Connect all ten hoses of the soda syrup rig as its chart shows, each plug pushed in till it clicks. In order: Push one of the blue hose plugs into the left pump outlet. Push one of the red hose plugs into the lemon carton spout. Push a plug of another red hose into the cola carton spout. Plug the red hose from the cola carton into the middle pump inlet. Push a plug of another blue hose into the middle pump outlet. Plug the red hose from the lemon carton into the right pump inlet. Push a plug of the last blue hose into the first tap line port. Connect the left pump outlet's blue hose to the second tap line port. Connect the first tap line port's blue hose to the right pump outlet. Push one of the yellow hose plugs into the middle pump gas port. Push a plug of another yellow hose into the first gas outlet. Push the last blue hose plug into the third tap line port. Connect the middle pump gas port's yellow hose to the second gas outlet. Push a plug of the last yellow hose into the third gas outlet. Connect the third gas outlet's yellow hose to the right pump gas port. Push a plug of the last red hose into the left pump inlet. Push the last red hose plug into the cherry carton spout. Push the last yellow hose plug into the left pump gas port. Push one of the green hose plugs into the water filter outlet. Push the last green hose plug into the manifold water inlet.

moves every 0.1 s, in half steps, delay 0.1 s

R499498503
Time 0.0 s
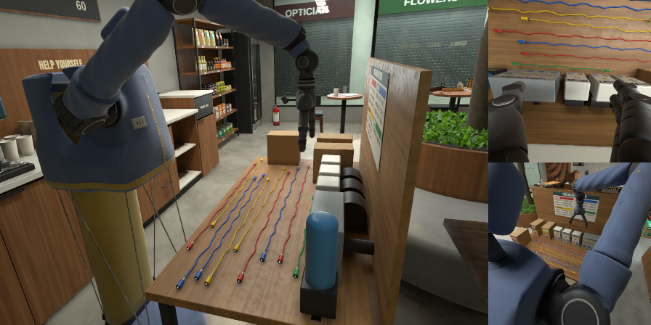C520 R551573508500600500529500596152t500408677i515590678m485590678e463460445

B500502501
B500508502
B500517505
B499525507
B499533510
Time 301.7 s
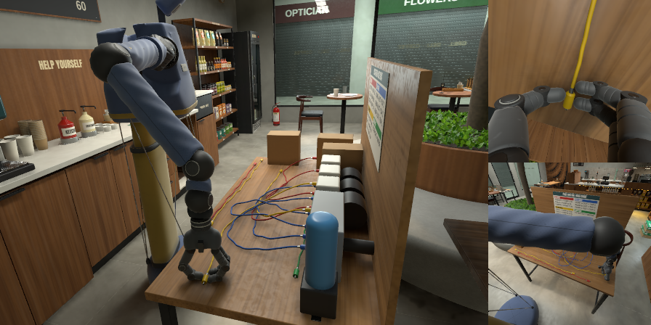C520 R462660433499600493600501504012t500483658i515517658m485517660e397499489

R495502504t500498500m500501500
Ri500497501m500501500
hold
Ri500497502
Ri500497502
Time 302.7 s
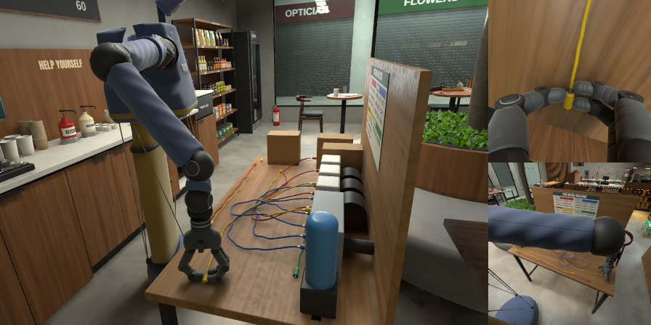C520 R462660433499600493600501504009t500484657i515514658m485515659e397499489

R494490502
R497480503m500492496
R497468503t500509495i500493497m500491496
R499462503
R499464503
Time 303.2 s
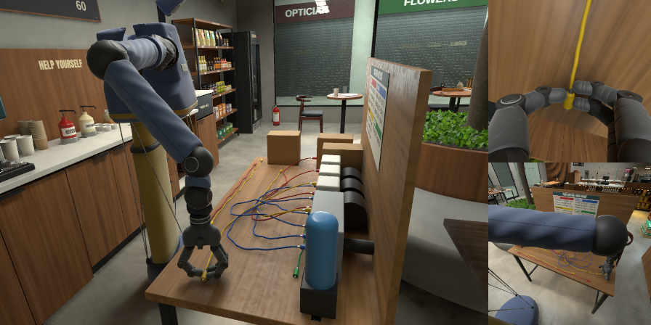C520 R462656432499600493600502504007t500485658i515514659m485515659e396497489

R499472503
R498482501
R499490503
hold
hold
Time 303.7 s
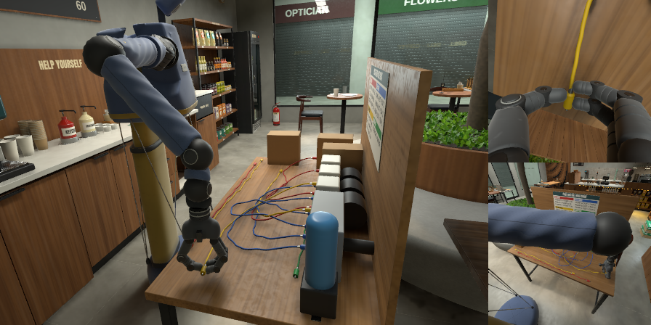C520 R462652433499600493600502504007t500484658i515514659m485515659e394494489

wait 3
R499488503
R499478503
R499462503
R501448504500498500500
R509446510499492498500
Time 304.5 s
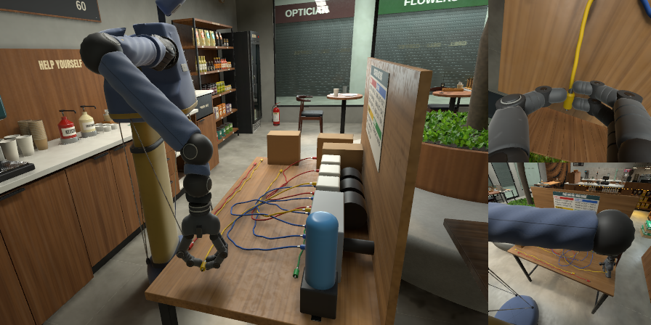C520 R462647433499600493600502504007t500484658i515514659m485515659e392492488

R522454518499484498500
R540466527501474496500
R552476534502468493500
R566480542502460493500
R577476551501452491500
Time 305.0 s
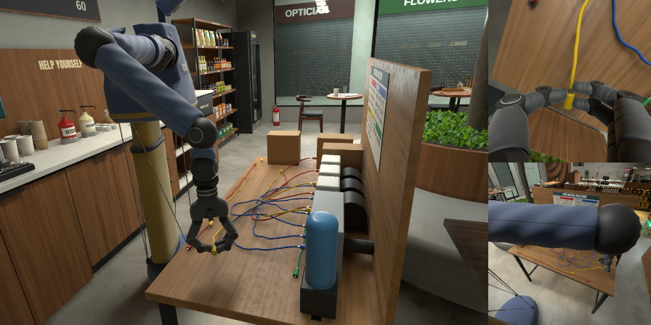C520 R472638439504600493597498524007t500484658i515513659m485515659e389488489

R585474557503446491500
R589472558505444490500
R594472561505442490500
R596474560505442490500
R596474558508442491500
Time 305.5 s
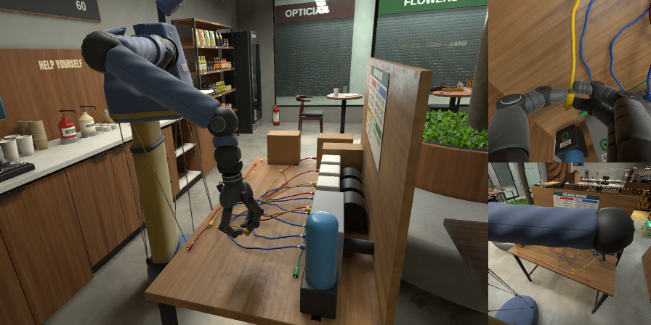C520 R495632454514599501573490568007t500484658i515513659m485515659e393491488

R594474559508442493500
R588474554508446493500
R581476550508450493500e569542508
R573480544507458496500e574538510
R566486538506466498500
